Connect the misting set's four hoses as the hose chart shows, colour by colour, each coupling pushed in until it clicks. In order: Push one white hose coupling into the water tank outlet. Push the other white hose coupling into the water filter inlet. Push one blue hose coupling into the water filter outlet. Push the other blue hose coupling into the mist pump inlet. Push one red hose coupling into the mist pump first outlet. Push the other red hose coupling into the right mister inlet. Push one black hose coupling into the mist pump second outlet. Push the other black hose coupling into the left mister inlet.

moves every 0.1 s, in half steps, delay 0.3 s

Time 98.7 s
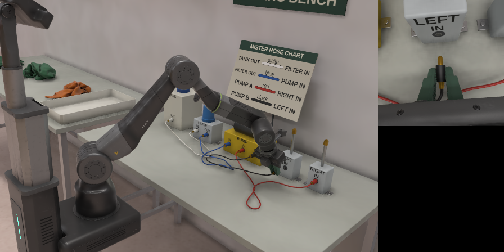C521 R595679597536587534568500427014e497573571

hold
hold
hold
R503496503
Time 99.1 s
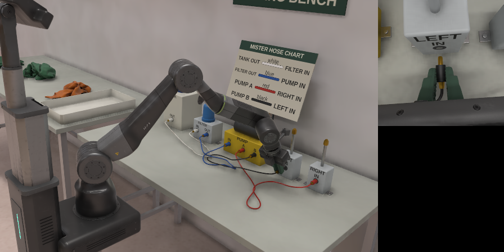C521 R599680600536587534569500427014e500577573

R508496508500498500500
R510496510
R508498510
R506498510
R508498510
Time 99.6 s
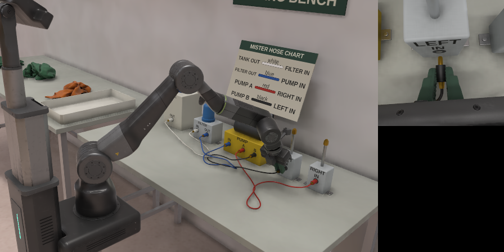C521 R600679601536587535569500428014e500578573

R510498510500500498500
R511498513
R515498514
R517498516503500497500
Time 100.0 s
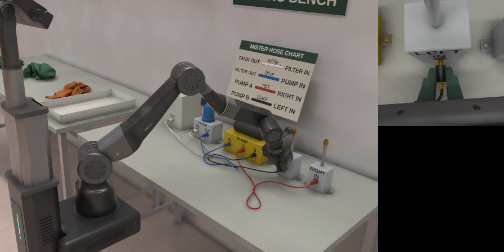C521 R602679603536587535569500428014e502579574

R519498517
R519498517504500493500
R517498514
R517498516
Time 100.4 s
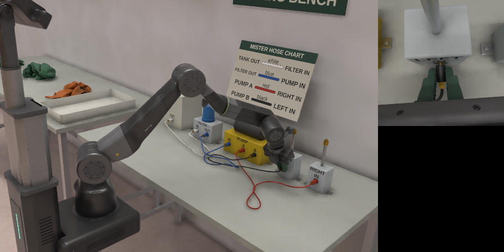C521 R604679604535587535570501428014e503581575

hold
hold
R510498508503500495500
R503498503501500496500
R498498500
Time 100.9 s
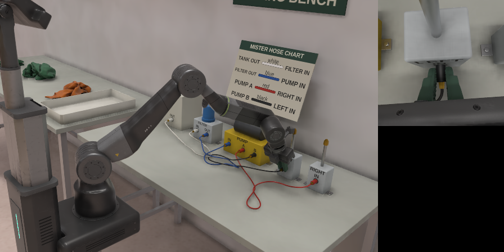C521 R604679605535587535569501428014e503582576

R495498497500500498500
R493496496
hold
hold
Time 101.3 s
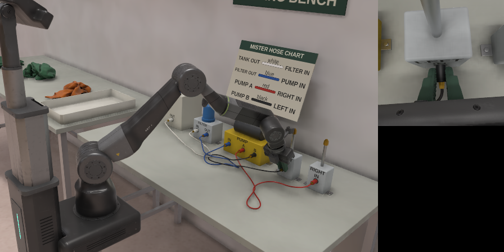C521 R604679605536586535569500428014e503581576

R496496499
hold
hold
hold
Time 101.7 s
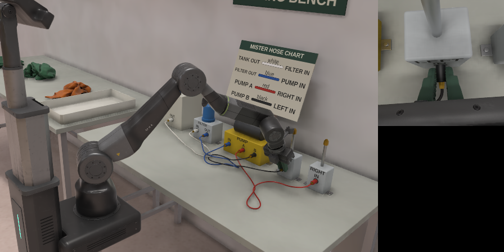C521 R604679605537586535569500428014e502580575

R498498500
hold
hold
hold
R496498499500500500514
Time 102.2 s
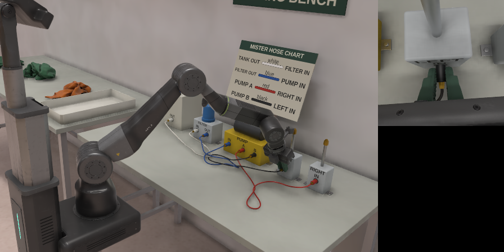C521 R604679605536586535569500428014e502581575

hold
hold
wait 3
R496494499
R490484492
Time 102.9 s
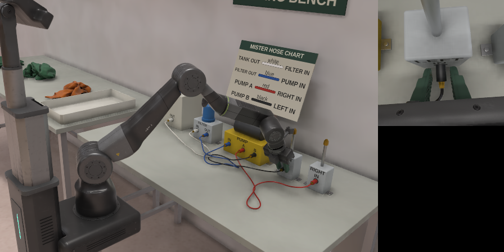C521 R604680605536586535569500428028e503581575

R481470483
R475456476
R469444473500500500540
R459432464500500500540
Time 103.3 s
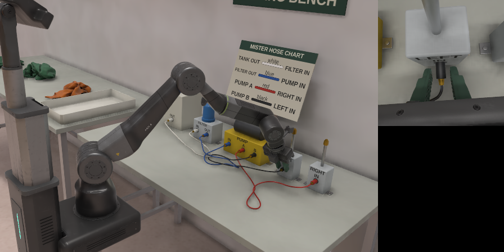C521 R603678603536586535569500428028e502579575

R450424458500500500540
R447420453500500500540
R448424456500500500540
R459440464500500500527
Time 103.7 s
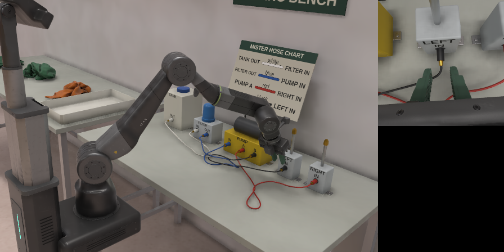C521 R595665596537586535569500428028e494570570

R469456475
R479470483
R485480486
R491490494
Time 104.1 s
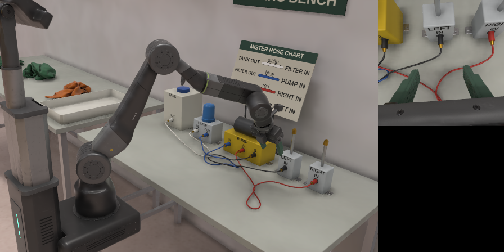C521 R585650588537586535569500428076e481559564

hold
hold
hold
R496498499
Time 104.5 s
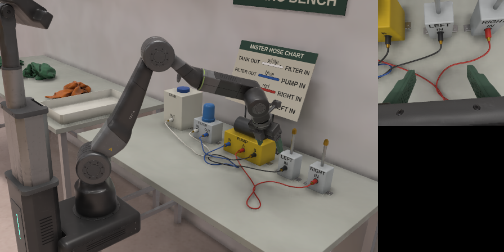C521 R583647585537586535569500428080e477557562

hold
hold
hold
hold
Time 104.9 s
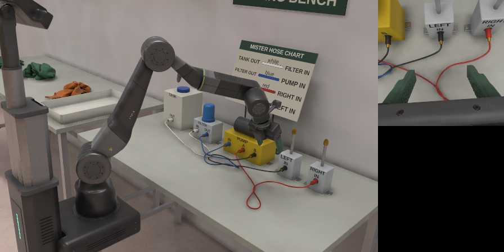C521 R583647585536586535569500428080e477557562

hold
hold
hold
hold
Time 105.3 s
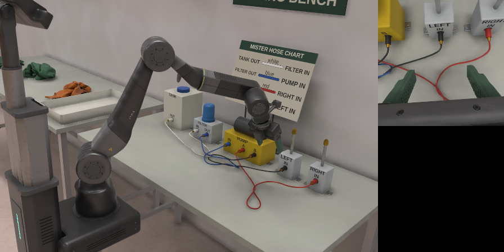C521 R583647585536586535569500428080e477557562

done
